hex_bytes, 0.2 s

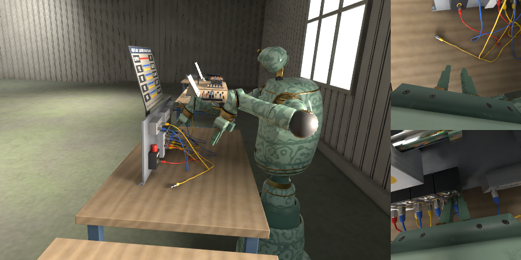R -114 443 1570, -59 81 3, 8 1 100, 12. L 92 362 1139, -36 91 18, 44 0 90, 25. Base. Camera 1429, 1 27 96, 100 -4 0

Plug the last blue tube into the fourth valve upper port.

82480381A800800800FF2800800800800800800C68800800800
